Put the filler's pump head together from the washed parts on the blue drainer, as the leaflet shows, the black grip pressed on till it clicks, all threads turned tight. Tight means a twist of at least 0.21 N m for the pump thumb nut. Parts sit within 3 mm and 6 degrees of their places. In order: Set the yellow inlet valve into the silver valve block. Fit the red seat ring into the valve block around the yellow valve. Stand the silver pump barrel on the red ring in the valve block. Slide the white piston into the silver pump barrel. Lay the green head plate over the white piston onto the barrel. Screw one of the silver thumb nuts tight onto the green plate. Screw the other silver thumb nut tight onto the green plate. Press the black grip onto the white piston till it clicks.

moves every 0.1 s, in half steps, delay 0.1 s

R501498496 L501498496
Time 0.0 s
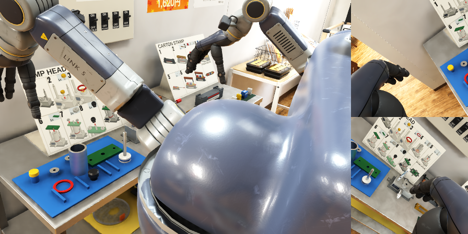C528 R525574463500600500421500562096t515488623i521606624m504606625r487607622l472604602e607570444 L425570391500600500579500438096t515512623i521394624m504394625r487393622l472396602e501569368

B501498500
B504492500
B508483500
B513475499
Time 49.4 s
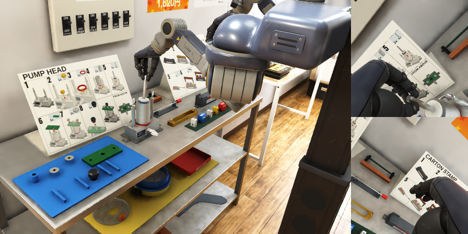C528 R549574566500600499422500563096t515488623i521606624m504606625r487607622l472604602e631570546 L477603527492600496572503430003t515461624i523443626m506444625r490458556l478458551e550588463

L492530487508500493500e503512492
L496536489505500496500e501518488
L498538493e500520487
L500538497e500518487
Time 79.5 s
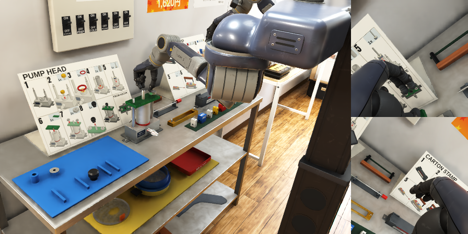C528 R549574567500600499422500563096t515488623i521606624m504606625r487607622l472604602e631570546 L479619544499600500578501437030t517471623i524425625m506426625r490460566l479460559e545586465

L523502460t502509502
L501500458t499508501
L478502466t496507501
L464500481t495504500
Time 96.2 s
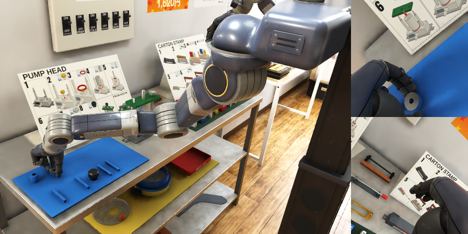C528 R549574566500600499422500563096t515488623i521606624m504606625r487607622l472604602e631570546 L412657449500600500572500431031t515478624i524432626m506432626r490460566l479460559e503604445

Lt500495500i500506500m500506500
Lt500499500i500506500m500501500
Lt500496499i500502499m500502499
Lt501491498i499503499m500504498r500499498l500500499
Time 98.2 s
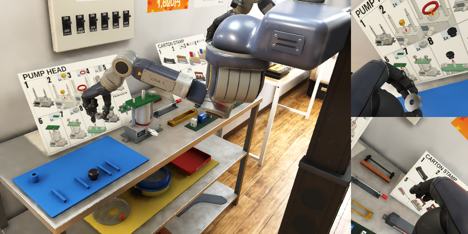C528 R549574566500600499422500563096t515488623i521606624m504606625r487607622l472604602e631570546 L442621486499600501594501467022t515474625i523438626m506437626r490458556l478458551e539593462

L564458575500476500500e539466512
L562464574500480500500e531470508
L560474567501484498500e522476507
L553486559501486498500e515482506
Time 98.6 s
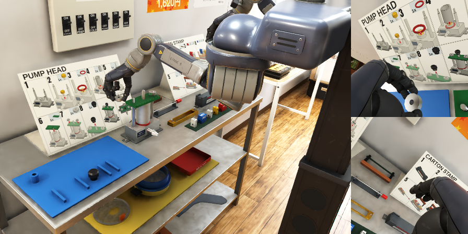C528 R549574566500600499422500563096t515488623i521606624m504606625r487607622l472604602e631570546 L457612503499600500599501484022t515474624i523438626m506437626r490458556l478458551e549586464

L543500547500490500500e509492502
L531508536e506496499
L515508516501498498500
hold
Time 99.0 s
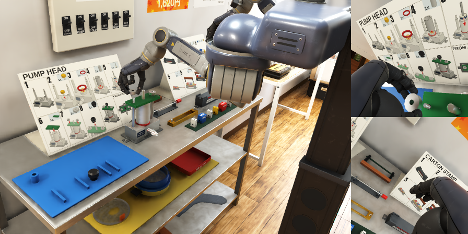C528 R549574566500600499422500563096t515488623i521606624m504606625r487607622l472604602e631570546 L466612515499600500600501492022t515474624i523438626m506437626r490458556l478458551e551584464

L501500496
hold
hold
L500498497
L498504499
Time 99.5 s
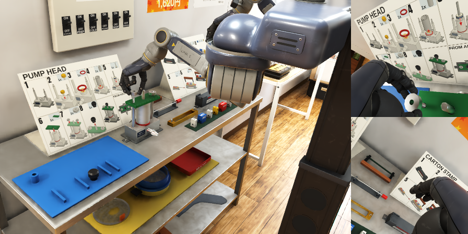C528 R549574566500600499422500563096t515488623i521606624m504606625r487607622l472604602e631570546 L467612515500600500600500492022t515474624i523438626m506437626r490458556l478458551e551584464

L497518498
L497520498
L500510497502500501500
L501504496
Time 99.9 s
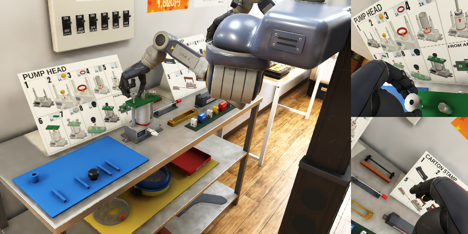C528 R549574566500600499422500563096t515488623i521606624m504606625r487607622l472604602e631570546 L466615515500600500600500492022t515474624i523438626m506437626r490458556l478458551e551585464

L501508496
L500512497
L500514497
L500512497500518500500
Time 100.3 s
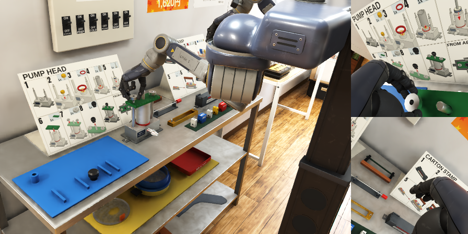C528 R549574566500600499422500563096t515488623i521606624m504606625r487607622l472604602e631570546 L466618515500600501600500492022t515474624i523438626m506437626r490458556l478458551e551587463

L501506498500550500500
L501500498500572500500
L501500498500578500500e496506499
L501498498500562503500
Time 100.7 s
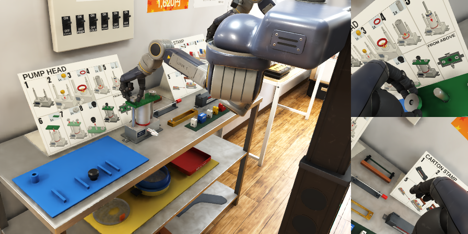C528 R549574566500600499422500563096t515488623i521606624m504606625r487607622l472604602e631570546 L466619515500600500589500454022t515474625i523438626m506437626r490458556l478458551e552589461

L500498497500530503500
Lt499487497r500499500
hold
hold
hold
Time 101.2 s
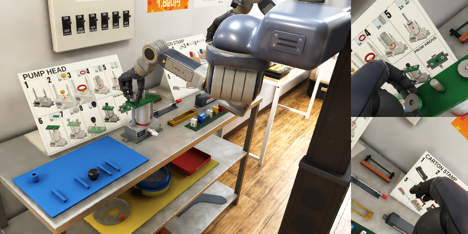C528 R549574566500600499422500563096t515488623i521606624m504606625r487607622l472604602e631570546 L466619516499600500578501437022t515474625i523438626m506437626r490457556l478458551e551590461

L498500499t499490498i500504499m500505498
L498500499498500499500t500497499i500501499m500502499
L497502500t500501500i500499500m500499500
Lt500502500i500497500m500498500
L496502499t500502500i500496500m500496500
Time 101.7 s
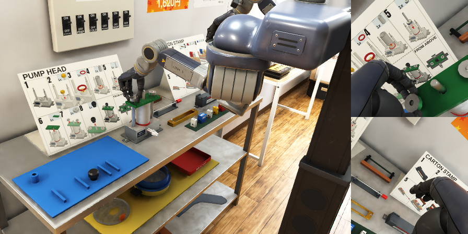C528 R549574566500600499422500563096t515488623i521606624m504606625r487607622l472604602e631570546 L466619516500600500578500437025t515477625i524438625m506437625r490457556l478458551e550589462

L494502501t500503500i500495500m500495500
L494502501t500506499i500490500m500490500r500502503l500501501
L493502500r500503504l501502505
L483500492t499503499r500502506l500501504
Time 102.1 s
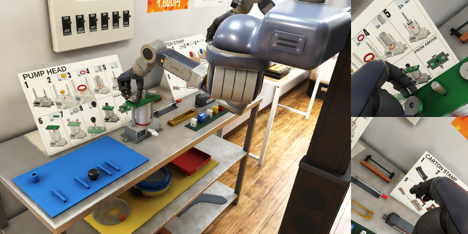C528 R549574566500600499422500563096t515488623i521606624m504606625r487607622l472604602e631570546 L465620516500600500578500437036t516482625i524432625m506431625r490458557l478459551e549589462

L471498488l500501503
L463498500t499498500l500500502
L466500519t500497500r500500502
L480498533t501494500r500500502l500500502e476480515
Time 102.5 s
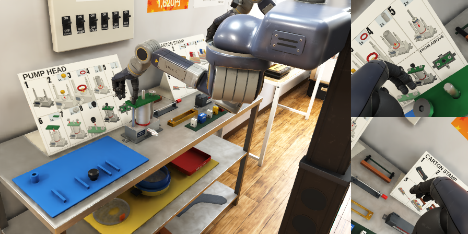C528 R549574566500600499422500563096t515488623i521606624m504606625r487607622l472604602e631570546 L460620516500600499578500437048t514489624i524426625m506426625r490460562l478460556e545589464

L500498540t503492500r500500502
L525498534t506492501r500500502l500500502
L542498521t509494501r500500502
L551500498t511501501l501500501
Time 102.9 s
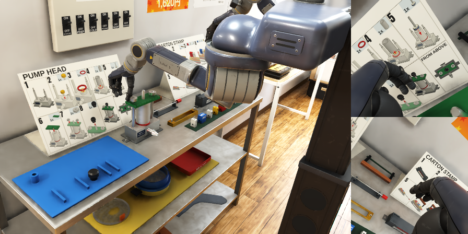C528 R548574566500600499422500563096t515488623i521606624m504606625r487607622l472604602e631570546 L458620523499600500578500437035t509475623i524426625m506426625r490460565l478460558e543586465

L546502475t509508502
L526504459t504512502l501501501
L502502454t499512501
L481500466t498508500e497500500
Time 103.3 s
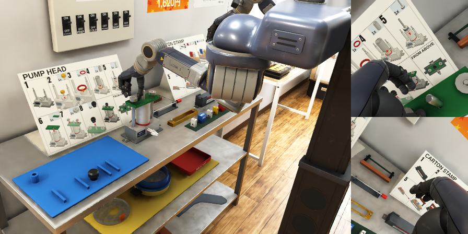C528 R550574567500600499422500563096t515488623i521606624m504606625r487607622l472604602e631570546 L466620520499600500578500437038t521479625i524426625m506426625r490460566l479461559e548589463

L466500482t496505500
L462500504t496500500
L467498520t496496500
L480496533t498491500
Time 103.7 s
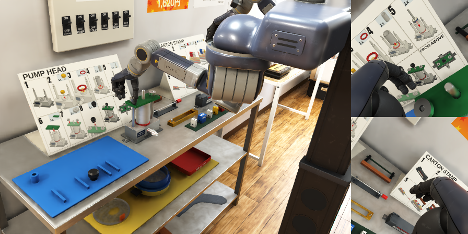C528 R549574566500600499422500563096t515488623i521606624m504606625r487607622l472604602e631570546 L459620516500600499578500437051t517492625i524426625m506426625r490460566l479461560e545588464

L500498540t501489500
L522498534t506489500
L542498521t510493500
L551500498t511499500
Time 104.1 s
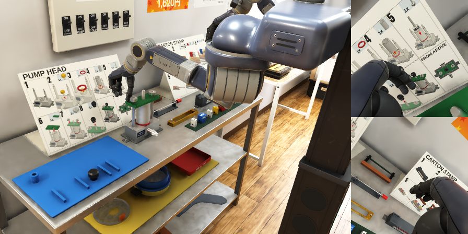C528 R548574566500600499422500563096t515488623i521606624m504606625r487607622l472604602e631570546 L457620522500600499578500437038t508479624i524426625m506426625r490460566l479461560e541586465

L548502476t509507501e541512486
L527502460t504512501
L502502454t499512501
L479500464t498509501
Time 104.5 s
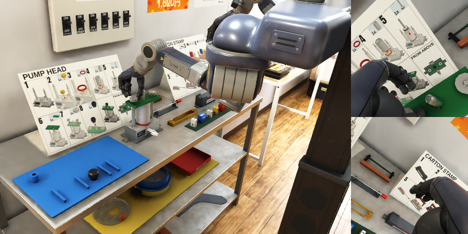C528 R550574567500600499422500563096t515488623i521606624m504606625r487607622l472604602e631570546 L466620520499600500578500437037t521478624i524426625m506426625r490460566l479461560e549588463

L464500481t496505501
L460500503t496502500
L467500520t496498500
L483498532t498493500
